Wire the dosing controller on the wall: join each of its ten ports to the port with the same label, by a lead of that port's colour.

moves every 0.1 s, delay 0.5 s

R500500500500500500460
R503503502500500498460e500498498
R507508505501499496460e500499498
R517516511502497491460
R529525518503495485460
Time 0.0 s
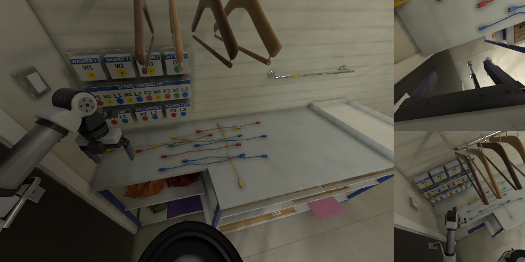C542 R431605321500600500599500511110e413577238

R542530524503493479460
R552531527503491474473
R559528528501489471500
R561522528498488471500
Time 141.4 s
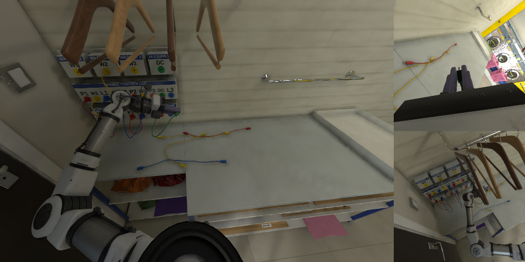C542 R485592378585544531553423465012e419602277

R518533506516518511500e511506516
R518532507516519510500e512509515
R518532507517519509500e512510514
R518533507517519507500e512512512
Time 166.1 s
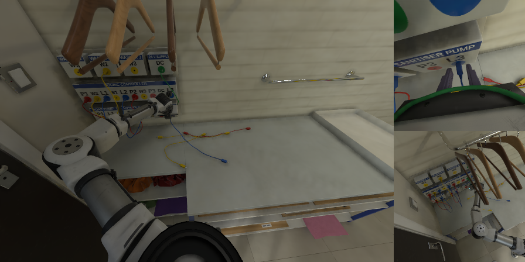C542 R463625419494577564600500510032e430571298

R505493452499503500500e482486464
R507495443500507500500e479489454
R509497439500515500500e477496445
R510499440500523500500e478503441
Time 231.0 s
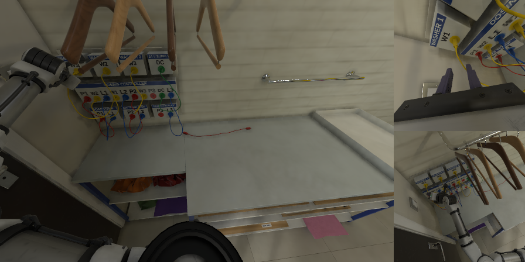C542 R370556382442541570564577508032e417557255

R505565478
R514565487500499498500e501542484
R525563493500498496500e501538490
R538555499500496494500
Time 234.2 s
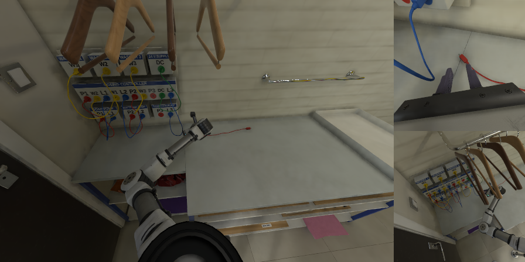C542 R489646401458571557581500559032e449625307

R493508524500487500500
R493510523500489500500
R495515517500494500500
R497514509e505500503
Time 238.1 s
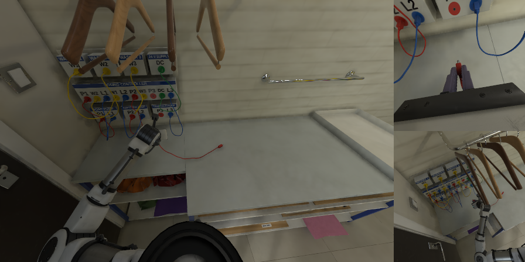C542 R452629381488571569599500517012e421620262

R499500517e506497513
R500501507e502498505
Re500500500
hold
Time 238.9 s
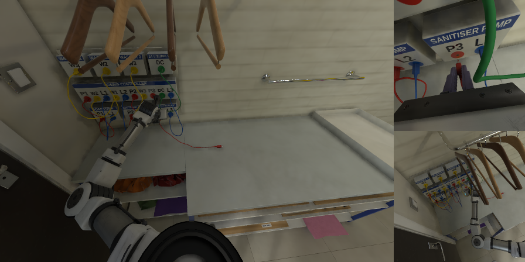C542 R449624411493571570599500511012e426609287

R501501511
R499501509
R499500510
R499500512
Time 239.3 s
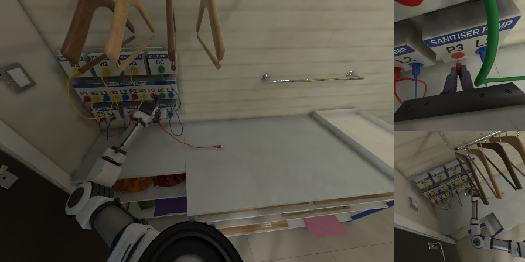C542 R448624413493571570599500511012e426608288

R498500513
R499500510
hold
R499500505
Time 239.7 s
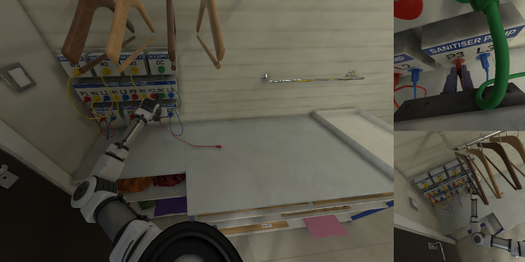C542 R449624416493571570599500511012e428607292

R500500501
R500500500
hold
hold
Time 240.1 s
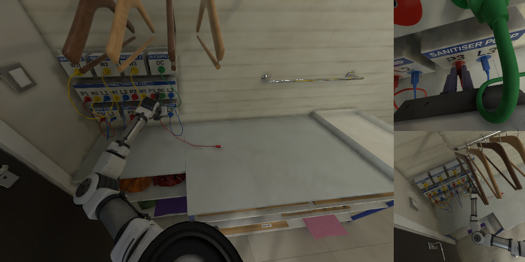C542 R448624418493573568599500511012e429606294

R500500501500500500520
hold
hold
R500500500
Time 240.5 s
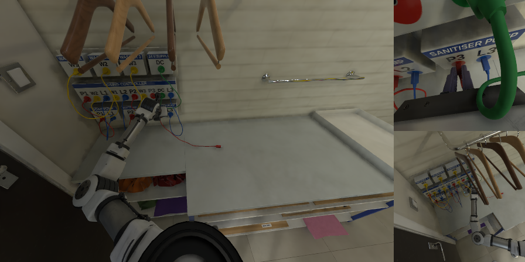C542 R448624417492571570599500511012e428607292

hold
hold
R500500499
R501497496
R501493491e495497493
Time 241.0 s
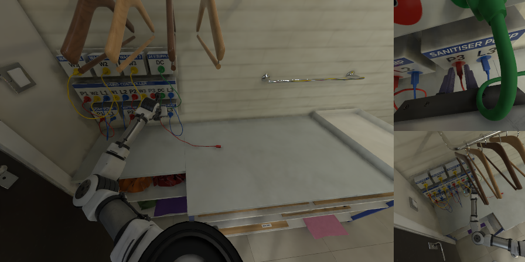C542 R448624418493571570599500511030e428607293

R502491480e491499485
R503491467e487502476
R505494454500502500500e484506465
R506496445500504500500e484511456
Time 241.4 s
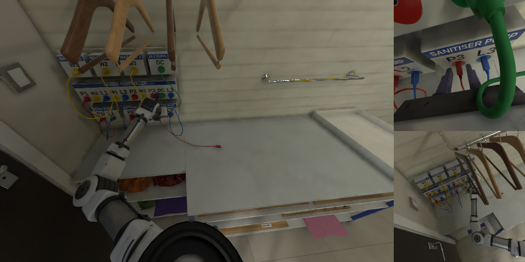C542 R448624417492571570599500511032e428607292

R508498439500508500500e485514449
R510499436499513500500e487515443
R511501435499520500500e492516441
R513501436499524500500e496515440
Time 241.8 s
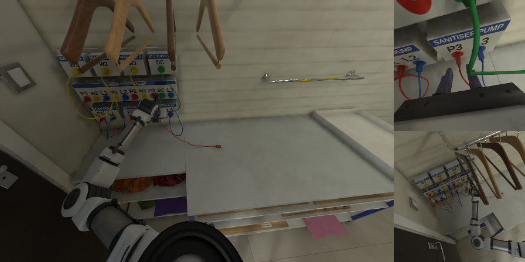C542 R449621409492571570599500511032e425607287

R519503437499526499500e501516444
R528506440499527499500e505516451
R541509451500528500500
R553512464500528500500
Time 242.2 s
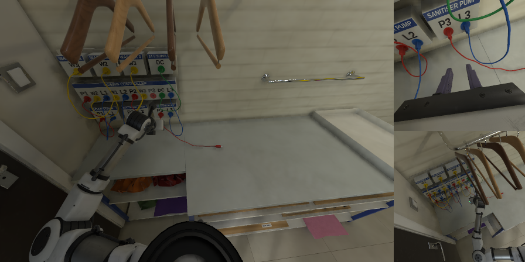C542 R453620381502571571600501496032e419612266

R562515481499528500500
R565517495499528500500e502507529
R565517506500528499500e503503543
R564517511500528499500e505502551
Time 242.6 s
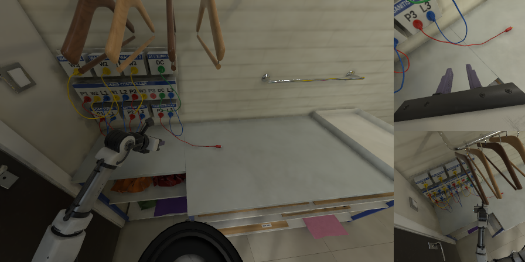C542 R462621356527571565592500461032e419619243

R563517513500527500500e509502556
R562517514500527500500e513501559
R559516517500527500500e519499562
R556516523500526500500e524497564
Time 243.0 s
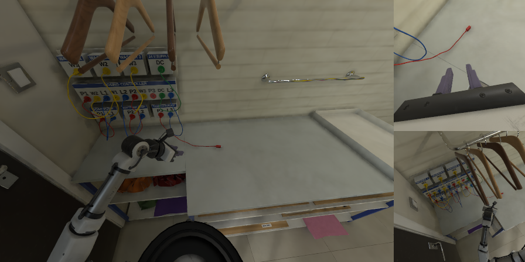C542 R487627350550571549570501428032e421625245

R549516532500523500500e530495563
R539515541500519500500e533493559
R524511546501513499500e531491549
R510508545501507499500e525490537
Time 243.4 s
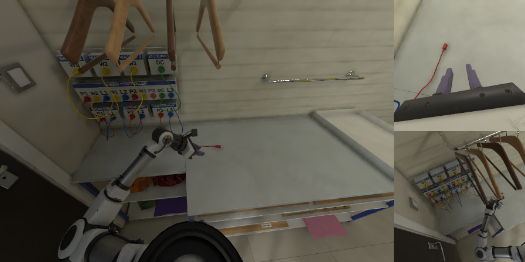C542 R514634355566571525536500407032e425625268

R501505534501503500500
R498502522
R497500512
hold
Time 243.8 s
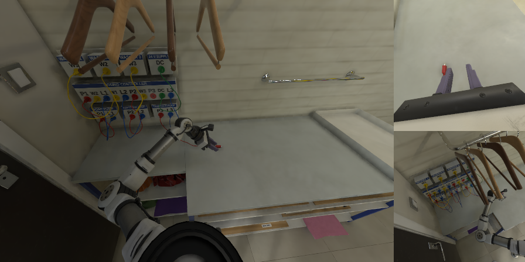C542 R533641369570571503504500400032e437623295

hold
hold
R502505500500501500500
R505510499500502500500
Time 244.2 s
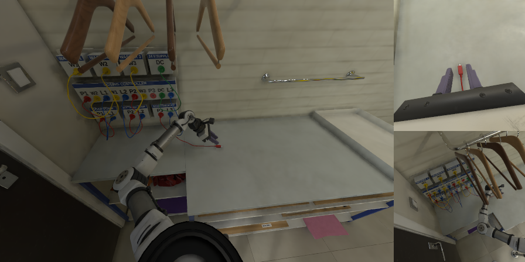C542 R534643382571571499499500400032e445620306

R507517499500504500500
R508521499500505500500
R506522499
R503519499
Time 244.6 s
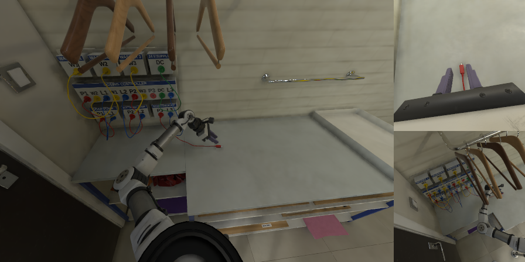C542 R534643382571571500500500400032e445619307

R501514500500500500500e501503499
R501509500
hold
hold
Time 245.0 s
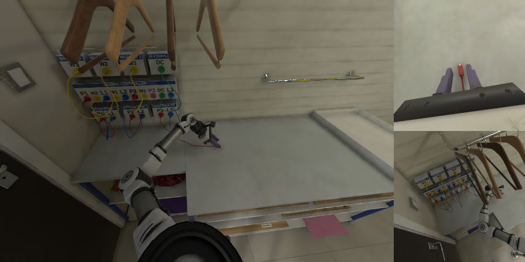C542 R537650382571571496494500400032e448622308

hold
R500500500500500500468
hold
hold
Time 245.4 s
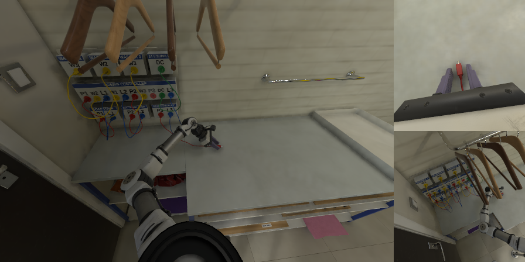C542 R537655382571571496493500400032e449624307

hold
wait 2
R500499500
R500493498
R500486495
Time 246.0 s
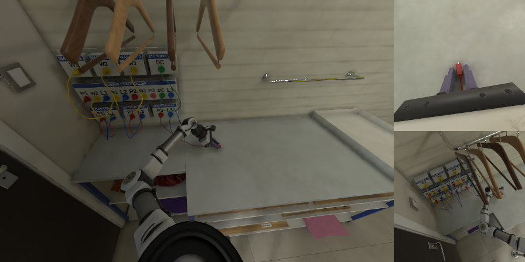C542 R537655382571571496494500400014e449624307

R501477483500499500500
R500471470500497500500
R486467463500492500500e470496471
R469465463499487500500e463496459
R455464470499481500500e462495452
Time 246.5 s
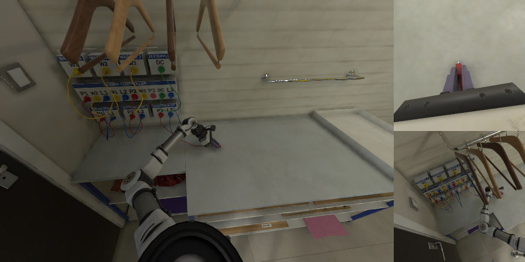C542 R537654381571571496494500400012e449624307

R448465477499477500500e465494449
R444465482499474500500e468492447
R442465484500473499500e473490447
R441465485500473500500e477488448
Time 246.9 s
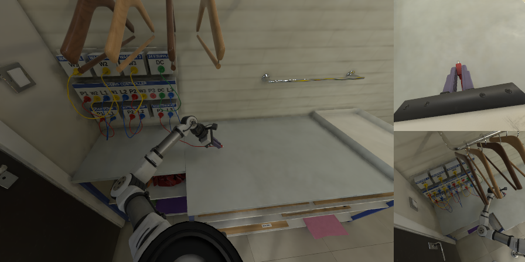C542 R536643371571571500500501400012e441623300

R440465485500473500500e482486451
R441465485499472500500e485484454
R440465485500472500500e487481454
R439465487500473500500
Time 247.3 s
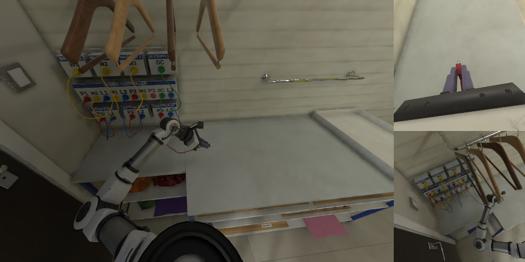C542 R515628360567571522531500405012e426621279

R439465491500473500500
R440467504500473500500e493474480
R442469519500473500500e493468496
R452477539500472500500e494466518
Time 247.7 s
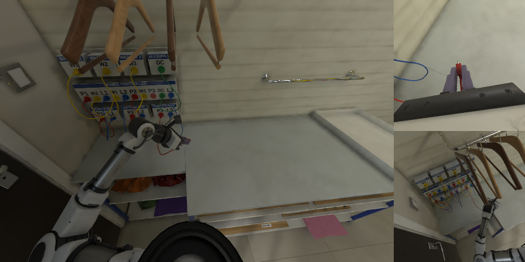C542 R490614354553571547566500425012e418615258

R464485555500473500500e496466536
R477493565500475500500e500468549
R485497569500478500500e506472558
R490500570501484501500e511480559
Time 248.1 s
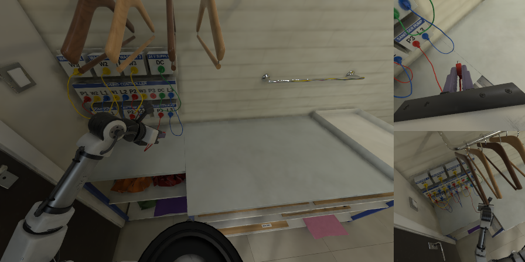C542 R465599351531571564590500456012e415606244

R492501569501490501500
R494501563501495501500e516489550
R496501554e516491542
R497501539
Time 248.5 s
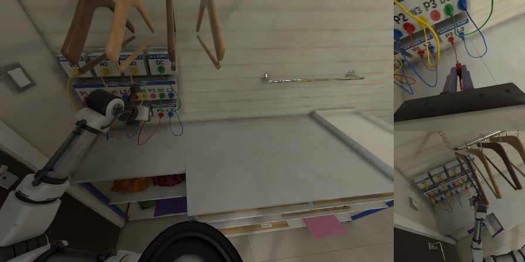C542 R449592371506571570600499493012e413592256

R499501524
R500502512
R501501504500500500500
hold
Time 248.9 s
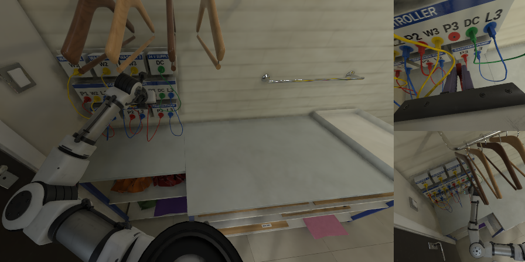C542 R445592399493571570600499510012e419585279

hold
hold
hold
R500500501
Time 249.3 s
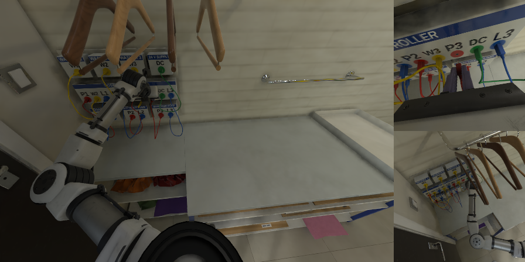C542 R444593410493571570600500510012e423584288

R500499504
R499498507
R499498508501500500500
R499499508
R500501509
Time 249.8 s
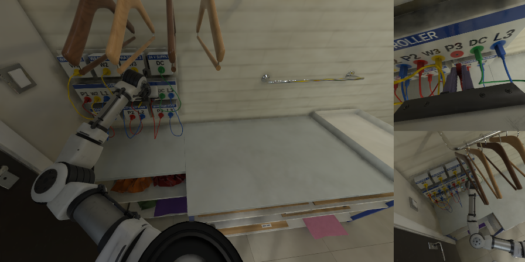C542 R444593411493571570599500510012e423584289

R500502510
R499501510
R499500511
R499500512
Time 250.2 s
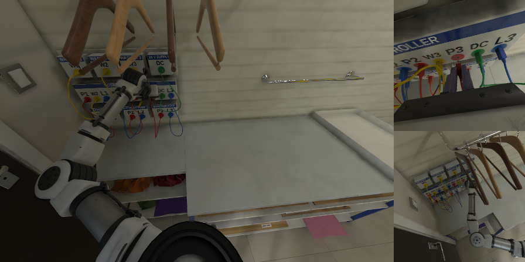C542 R443592413493571570599500510012e424584290

R499501513
R499500511
R499501510
R499501506e499499498
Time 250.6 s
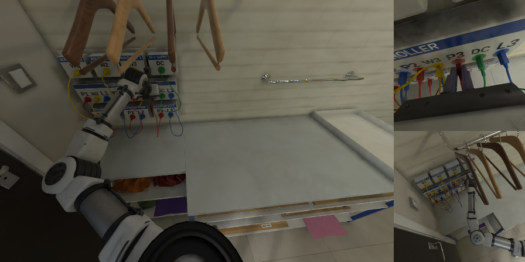C542 R443593416493571570599500510012e425584293

R500501501
R500500500
hold
R500500501
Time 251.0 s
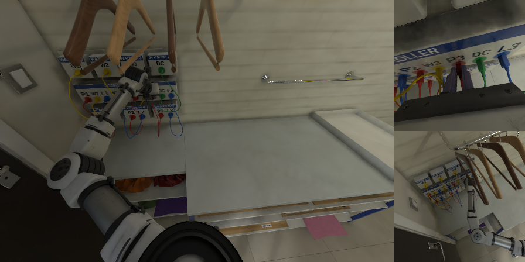C542 R443593418493572569599500510012e427583296

hold
R500500501500500500520
hold
hold
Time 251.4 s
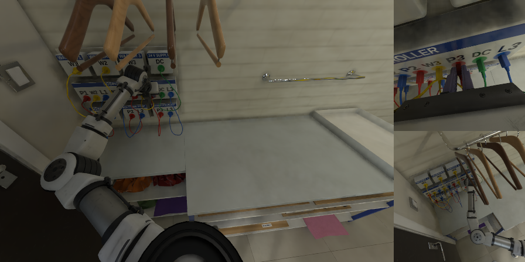C542 R443591417493571570599500510012e426581294

hold
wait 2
R500500499
R500497496
R501493491
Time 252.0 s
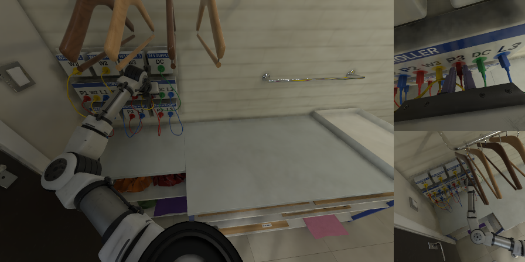C542 R443591417493571570599500510024e426581294

R502490480
R503490469
R504493456e483500467
R506497446e481503459
R506502440e481509453
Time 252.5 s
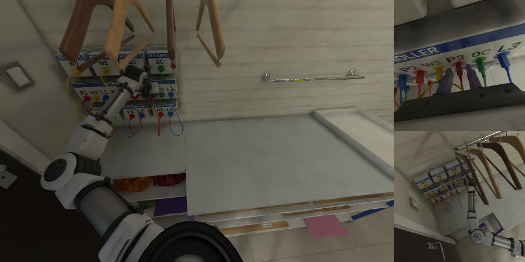C542 R443591417493571570599500510032e426581293

R507508439
R507514439e487515450
R507516440
R506517446
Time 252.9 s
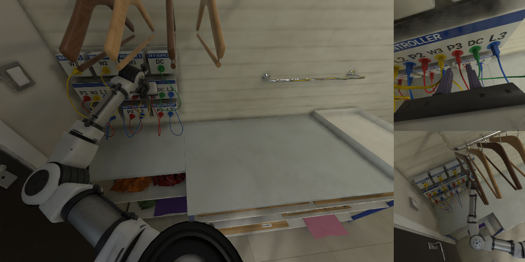C542 R444587405493570571599500510032e421581284

R505517455
R503514468e499513470
R502509480e500507481
R501504490e500501490
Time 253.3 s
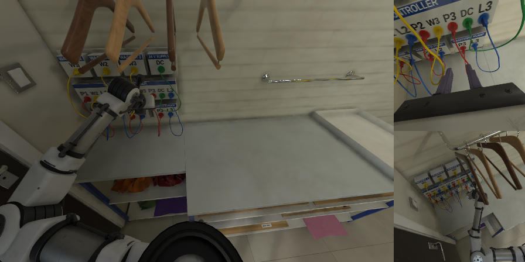C542 R447590380492570571599500511032e414587264

Re500500497
hold
hold
hold
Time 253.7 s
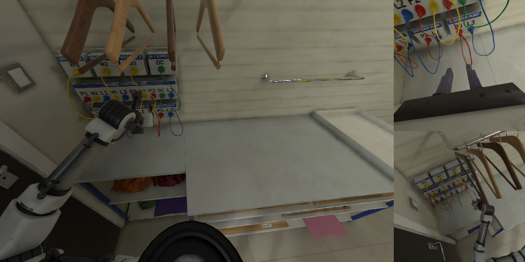C542 R449596361492570571599500511032e413595248

hold
hold
hold
hold
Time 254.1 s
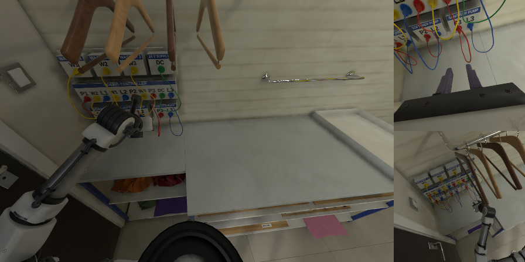C542 R449597358493570571599500510032e413595246

hold
hold
hold
hold
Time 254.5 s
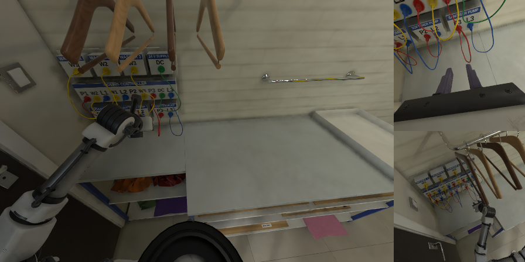C542 R449597358493571571599500510032e413595246

hold
hold
hold
hold
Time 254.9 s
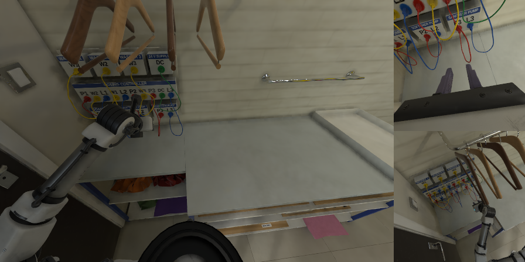C542 R449597358493571571599500510032e413595246

hold
hold
hold
hold
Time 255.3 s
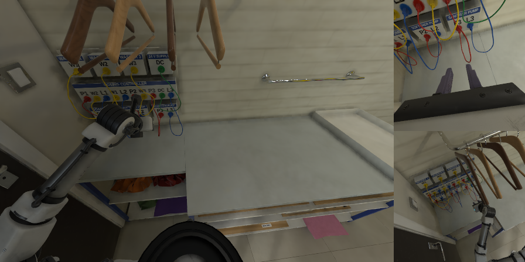C542 R449597358493570571599500510032e413595246

done
